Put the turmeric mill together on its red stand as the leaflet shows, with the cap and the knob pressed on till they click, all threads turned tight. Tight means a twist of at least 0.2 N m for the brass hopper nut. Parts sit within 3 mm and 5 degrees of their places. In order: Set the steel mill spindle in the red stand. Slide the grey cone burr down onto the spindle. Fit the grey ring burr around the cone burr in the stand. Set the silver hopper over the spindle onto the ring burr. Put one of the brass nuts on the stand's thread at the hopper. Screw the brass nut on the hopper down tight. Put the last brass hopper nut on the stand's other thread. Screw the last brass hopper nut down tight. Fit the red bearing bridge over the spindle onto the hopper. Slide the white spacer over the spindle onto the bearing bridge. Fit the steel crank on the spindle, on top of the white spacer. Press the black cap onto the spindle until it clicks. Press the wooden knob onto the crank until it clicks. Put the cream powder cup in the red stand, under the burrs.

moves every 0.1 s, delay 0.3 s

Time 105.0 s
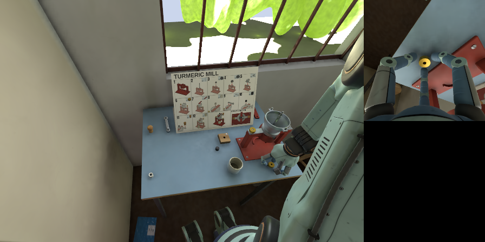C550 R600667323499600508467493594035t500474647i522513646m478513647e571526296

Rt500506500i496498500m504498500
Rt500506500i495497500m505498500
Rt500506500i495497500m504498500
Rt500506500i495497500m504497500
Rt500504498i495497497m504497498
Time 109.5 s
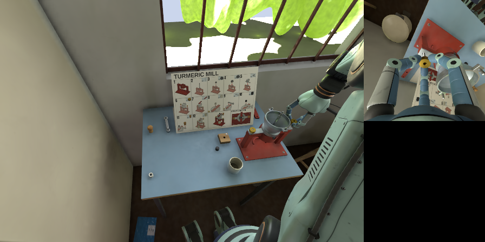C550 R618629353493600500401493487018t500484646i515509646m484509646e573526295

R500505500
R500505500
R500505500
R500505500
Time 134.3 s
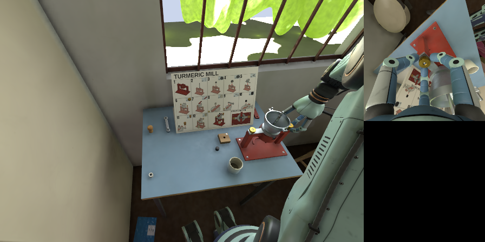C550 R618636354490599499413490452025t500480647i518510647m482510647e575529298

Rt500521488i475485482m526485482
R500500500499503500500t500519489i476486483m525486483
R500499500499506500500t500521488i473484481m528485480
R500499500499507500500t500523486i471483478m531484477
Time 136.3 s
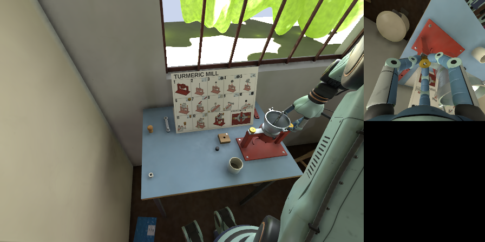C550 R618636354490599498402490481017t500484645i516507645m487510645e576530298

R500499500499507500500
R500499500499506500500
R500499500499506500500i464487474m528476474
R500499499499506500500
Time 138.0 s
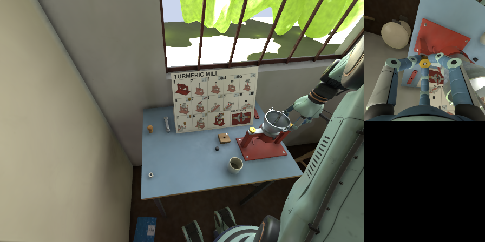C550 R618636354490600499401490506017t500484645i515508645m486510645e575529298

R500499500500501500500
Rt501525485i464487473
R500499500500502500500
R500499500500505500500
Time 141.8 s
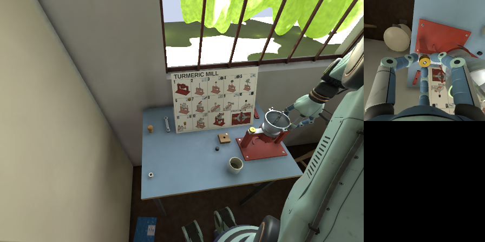C550 R618635354490599498402490517033t500475646i521513647m479512647e575529298

hold
hold
R500501500
R500502500
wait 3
R500492500500500499500
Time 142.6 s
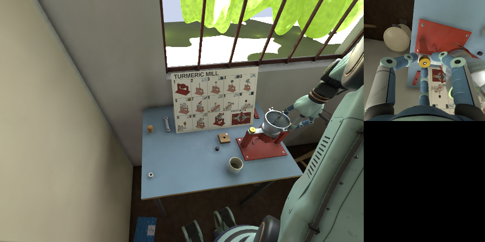C550 R618636353490599498402490517034t500475646i522513647m478512647e575530298

R500484500501500497500
R499477500501500495500
R499473500501500495500
R500472500500500495500
R500475500500500496500
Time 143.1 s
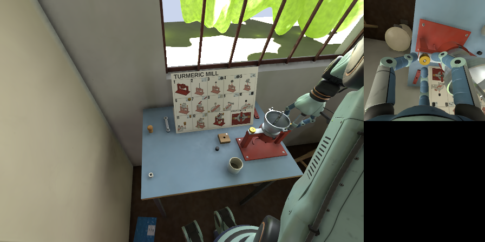C550 R618631353493600499402493517034t500475646i522513647m478512647e573527295

R499484500
R499495500500500499500
R500500500
hold
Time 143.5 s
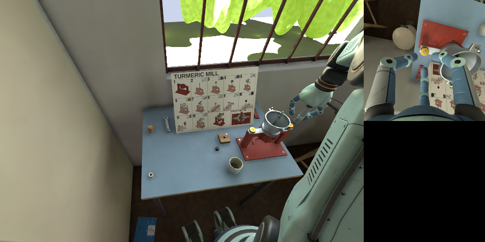C550 R618620354499600500401499517034t500475646i522513647m478512647e569523291

Rt500499500i501500500
Rt500491503i507504502m492504502
Rt500473506i523513505m477514505
Rt500459503i538522502m461523502
Rt500455497i540523497m460523497
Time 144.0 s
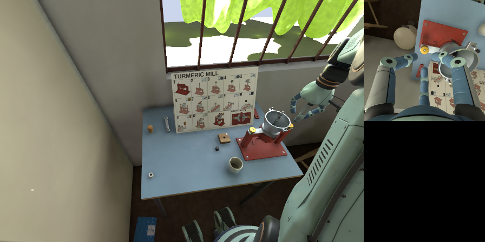C550 R618620353500600500401500517035t500474647i522513647m478512647e568523291

Ri528516495m472516495
Rt500483496
Rt500494498
Ri502501499
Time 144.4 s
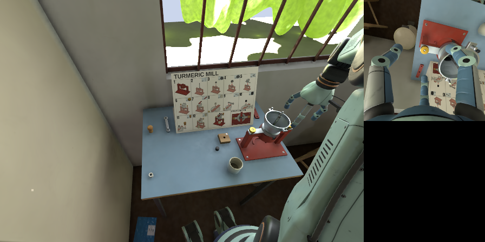C550 R618620353500600500401500517128t500427650i562536650m438536650e568523291

R500499500t500506500i496497500m504497500
R500492500t500513500i490494500m510494500
R501483501t500512500
R501478505t500509499i491495499m508495499
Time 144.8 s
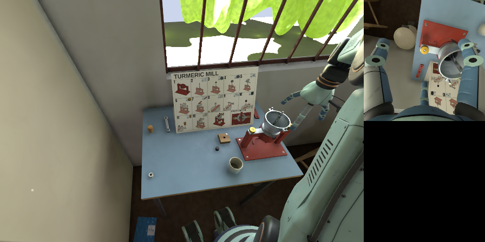C550 R618620353500600499401500517142t500418647i570541647m430541647e568523291

R500478509500501500500t500506499i491495499m509495499
R500484515500505500500t500505500i491495500m509495500
R500493521500510501500t500506500i490494500m510495500
R501503527500513501500t500507500i489494500m510494500
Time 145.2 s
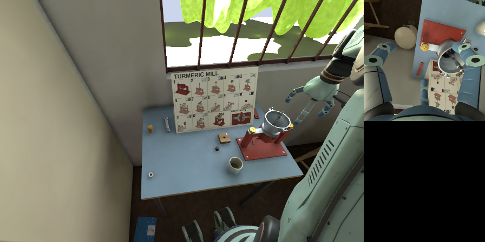C550 R618612355500600500401500517118t500432647i558533647m442533647e568522290

R501510531500515501500t500508500i490494500m510494500
R501513533499516501500t500508500i490494498m510494499
R502513534500515501500t500508500i490494494m510494495
R501514534500515501500t500508500i490494491m510494491
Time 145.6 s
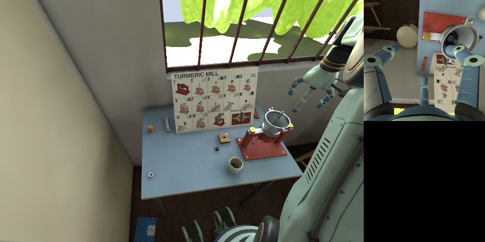C550 R618610365499600499405499533094t500440647i545526647m454527647e571528298

R501514533500515501500t500508500i490494488m511494487
R501514534500515501500t500512494i496498494m504498494
R501514534500515501500t500512491i497499495m503498495
R501514534500515500500t500511489
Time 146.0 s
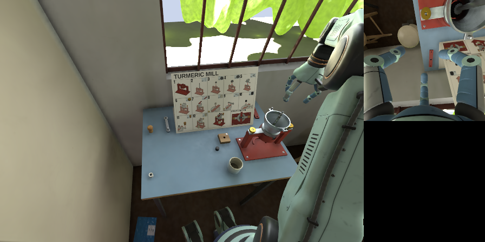C550 R619616380497600498416499554067t500450647i532518639m467519640e577539309

R501515534501515500500t500509494i496497497m505497497
R500517531501516501500t500512498i486492492m514492492
R500520527500517501500t500499502i501500500m500501500
R498525524500513501500t500498497m496503502
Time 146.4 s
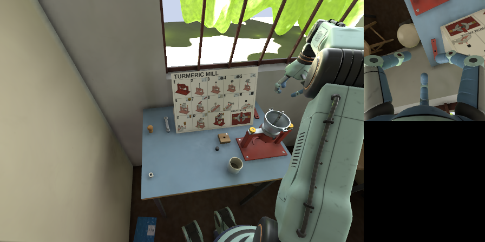C550 R619622395496600498430499572050t500465636i528516633m472516633e582556320

R497528520500507501500
R496531514501503500500
R495534510i501501501
R493533505
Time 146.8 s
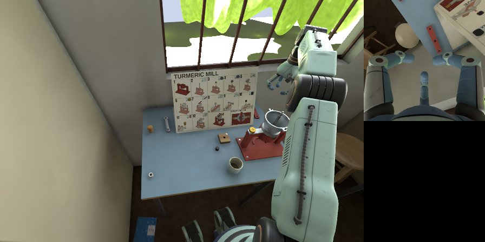C550 R619632406494600499447498585045t500468635i526515632m475515632e587582329

R493535502
R494532500500500500500
R494530499
R494526499
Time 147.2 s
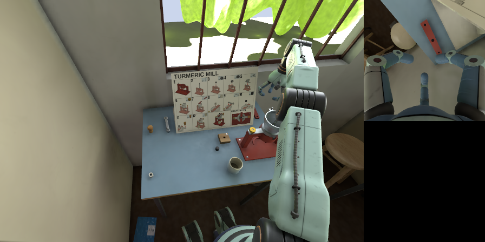C550 R616647409494600499448498586048t500468633i528516633m473516633e584583330

R495522500
R496518500
R497514500
R499507499
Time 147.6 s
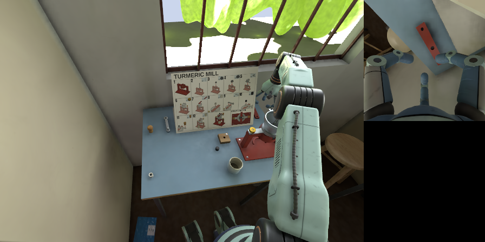C550 R613659409494600499448498586048t500468633i528516633m473516633e583583331

R500502500
hold
R500500500
R499501500
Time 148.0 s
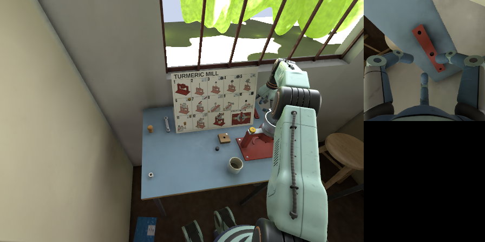C550 R612664409494600499448498586048t500468633i528516633m473516633e582584331

R496508500
R492515499
R491516499
R492513500500499500500
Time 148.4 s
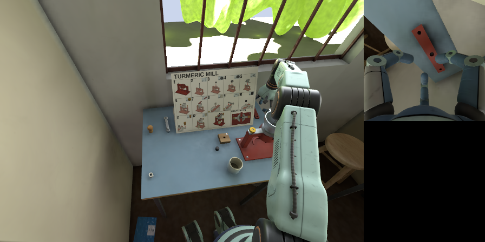C550 R612666409494600499448498586048t500468633i528516633m473516633e582584332

R495507500
hold
hold
hold
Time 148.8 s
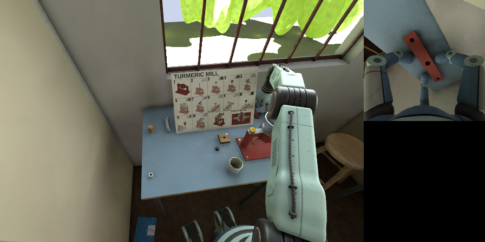C550 R609671409495600499448498585048t500468633i528516633m473516633e580585332

Rt500504500i496497500m504497500
hold
Ri495497500m504497500
Rt500506500i495498500m505498500
Rt500506500i495498500m505498500
Ri495497500m505498500
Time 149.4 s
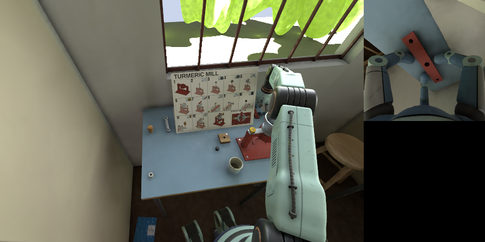C550 R608671409494600499448498585040t500471633i525514633m476514633e580584332

Rt500503500i498499500m505497500
R500501500t500498500i500500499m505497500
R500502500m505497499
R500502500m506498499
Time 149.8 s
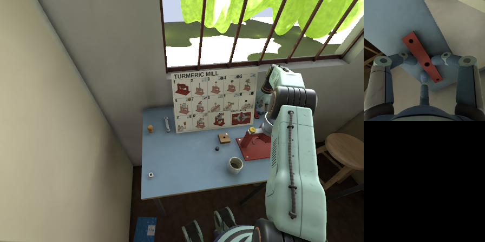C550 R608671409494600499448498585031t500477633i521512633m480511633e580584332

Rt500502499i497498498m503499498
Rt500506498i493496497m506498497
Rt500508496i489494494m508496494
R500501500t500506497m509496494
